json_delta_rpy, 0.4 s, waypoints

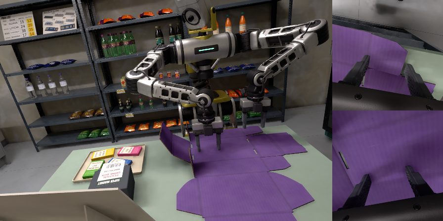R 440 -87 15, 0 0 -100, 9 100 0, 66. L 342 134 34, 0 -5 -100, 9 99 -5, 66. Base. Camera 1125 -210 457, -93 -3 -35, 2 99 -15

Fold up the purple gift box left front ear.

{"right": {"position": {"x": 0.0, "y": 0.1, "z": -13.1}, "rotation": {"roll": -0.1, "pitch": 0.0, "yaw": 0.0}}, "left": {"position": {"x": -2.5, "y": 3.6, "z": -13.2}, "rotation": {"roll": -1.3, "pitch": 0.5, "yaw": 0.8}}, "base": {"forward": 0.0, "left": 0.1, "turn_left": 0.0}}
